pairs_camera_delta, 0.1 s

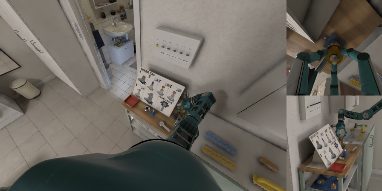R 320 128 800, 0 60 80, 87 39 -30, 41, tips 0 -29 152, 25 14 151, -25 14 152. Base. Camera 1712, 0 -60 -80

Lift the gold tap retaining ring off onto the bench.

position x=+0 y=-4 z=-6 grip=-15 thumb thumb_x=+0 thumb_y=+33 thumb_z=-18 index index_x=-38 index_y=-22 index_z=-27 middle middle_x=+40 middle_y=-23 middle_z=-29 | base forward=+0 left=+0 turn_left=+0.0
